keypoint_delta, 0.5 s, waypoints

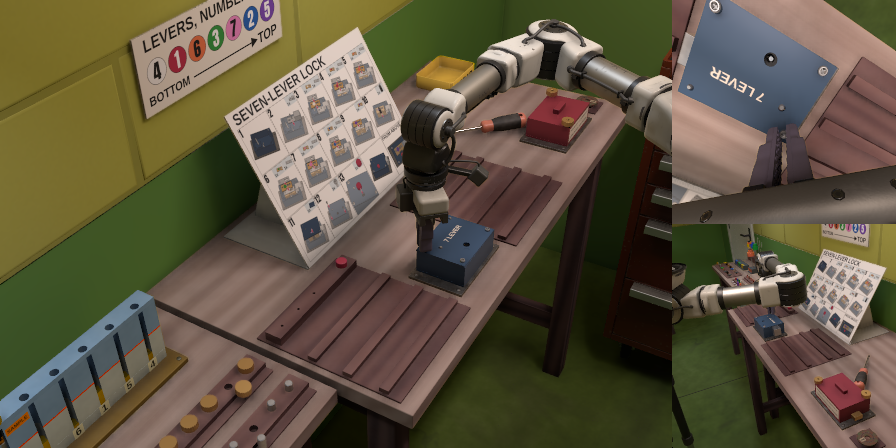R 117 828 1075, 1 100 -1, 16 -1 -99, 7. Base. Camera 882, -2 59 81, 100 4 0

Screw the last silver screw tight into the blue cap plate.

R500501500521500484479500516 B500500500
